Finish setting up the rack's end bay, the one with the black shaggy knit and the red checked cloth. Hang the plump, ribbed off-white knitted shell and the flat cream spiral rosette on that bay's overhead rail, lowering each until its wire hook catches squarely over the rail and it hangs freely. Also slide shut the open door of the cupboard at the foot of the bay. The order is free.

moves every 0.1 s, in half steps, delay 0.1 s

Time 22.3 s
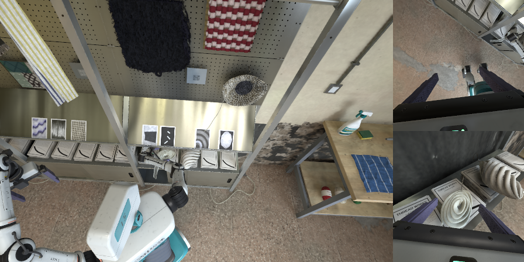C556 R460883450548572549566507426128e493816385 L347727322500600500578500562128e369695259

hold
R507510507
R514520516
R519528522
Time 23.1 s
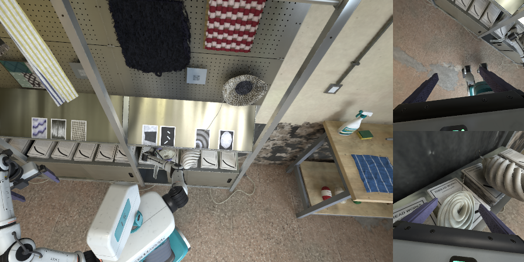C556 R465892456548572549567506426128e491817385 L347727322500600500578500562128e369695259

R502522504
R502512502500500498500
hold
hold
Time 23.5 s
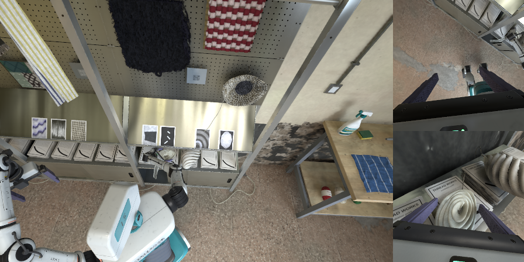C556 R465896457549572549567506426128e489817384 L347727322500600500578500562128e369695260

R500500500500500502460
R500500500500500502460
R500500500500500500460
hold
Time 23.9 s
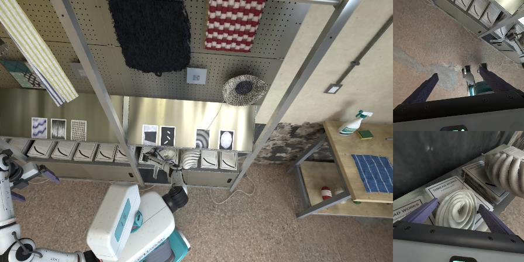C556 R465895457549572549566506426112e489817384 L347727322500600500578500562128e369695260

R498500502500498500490
R500500500500500500490
R500500500500500500490
R500500500500500500490
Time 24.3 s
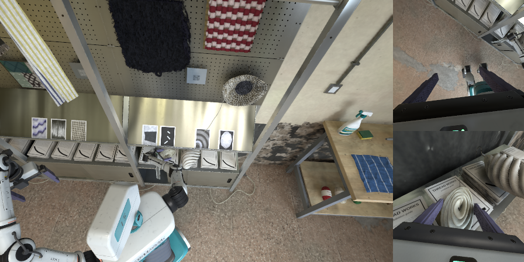C556 R465896457548572550567506426098e489817384 L347727322500600500578500562128e369695260

R500500500500500500460
R500500500500500500490
R500500500500500500490
R500500500500500500490
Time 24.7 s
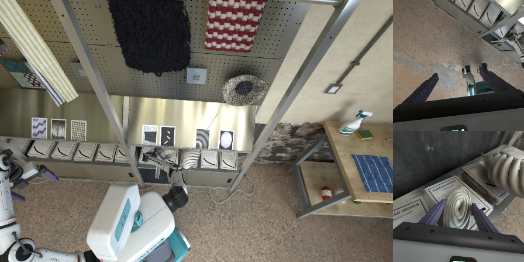C556 R465896457548572550567506426075e489817384 L347727322500600500578500562128e369695260

R500500500500500500490
R500500500500500500460
R500500500500500500490
R500500500500500500490
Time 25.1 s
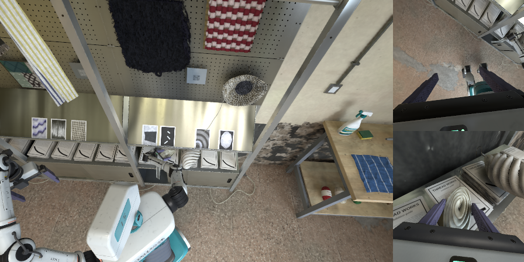C556 R465896457548572550567506426075e489817384 L347727322500600500578500562128e369695260

R500500500500500500490
R500500500500500500490
R500500500500500500490
R500500500500500500490
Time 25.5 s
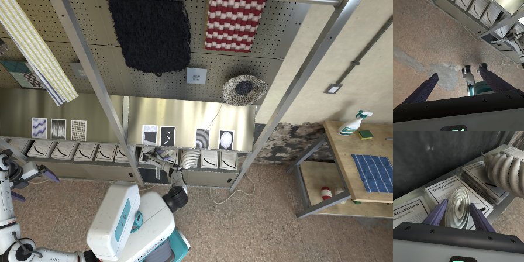C556 R465896457548572550567506426068e489817384 L347727322500600500578500562128e369695260

R500500500500500500490
R500500500500500500490
R500500500500500500490
R500500500500500500490
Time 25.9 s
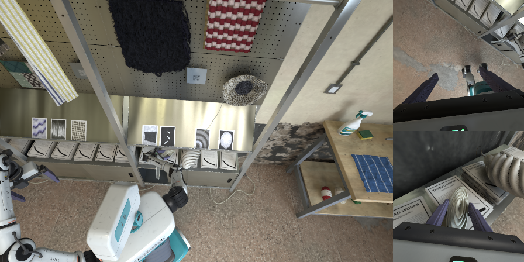C556 R465896457548572550567506426060e489817384 L347727322500600500578500562128e369695260

R500498500500500500490
R500490498500500500490
R500478496500500500490
R501470494500500500490
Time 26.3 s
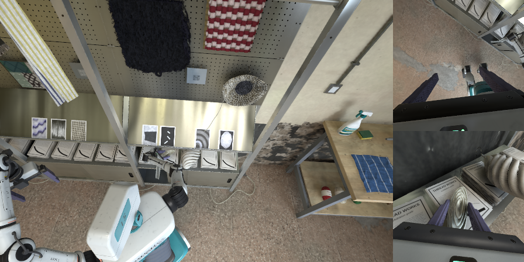C556 R465893456548572550567506426055e491817384 L347727322500600500578500562128e369695260

R501466490500500500490
R500466480500500500490
R499468472
R499476474
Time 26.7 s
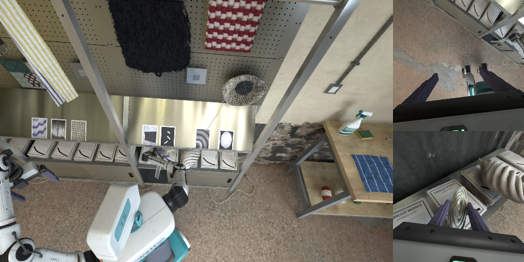C556 R465886452548572550567507426054e497816385 L347727322500600500578500562128e369695260

R500484480
R501492490
R500498496
hold
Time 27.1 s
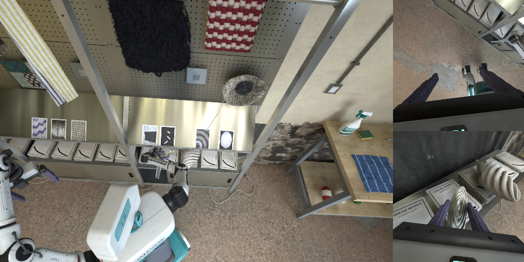C556 R465884449548572550567506426054e499817385 L347727322500600500578500562128e369695260

hold
R489494489500496502500
R475488475498492504500
R459484459499486506500
